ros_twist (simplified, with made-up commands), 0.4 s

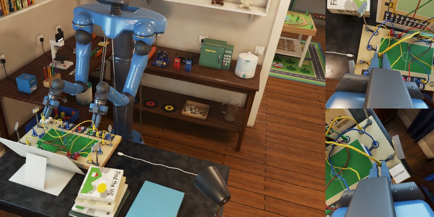R 553 -257 119, 49 -20 -85, -38 -92 0, 12. L 605 114 191, 53 0 -85, 0 -100 0, 12. Base. Camera 1938 822 1306, -81 -19 -55, -28 96 8

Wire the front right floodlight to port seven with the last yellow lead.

right_twist: {linear: {x: 0.003, y: -0.008, z: -0.085}, angular: {x: 0.00, y: 0.00, z: 0.00}}
right_gripper: {position: 0.000}
left_twist: {linear: {x: 0.000, y: 0.000, z: 0.000}, angular: {x: 0.00, y: 0.00, z: 0.00}}
left_gripper: {position: 0.000}
cmd_vel: {linear: {x: 0.000, y: 0.000}, angular: {z: 0.000}}
